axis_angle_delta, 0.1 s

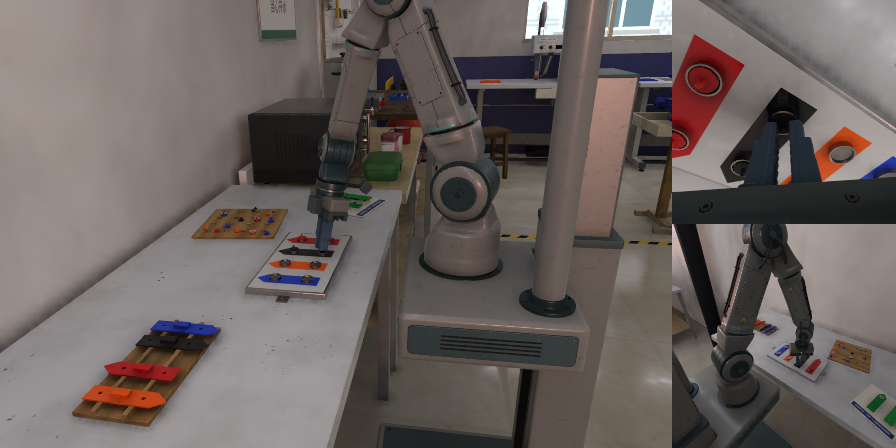R 369 -100 38, 17 13 -98, -62 78 0, 9. Base. Camera 127 945 499, 18 -92 -36, -98 -18 -3

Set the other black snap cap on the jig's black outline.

position: 0.1 0.0 0.0; gripper: 1.4
base: 0.0 0.0 0.0
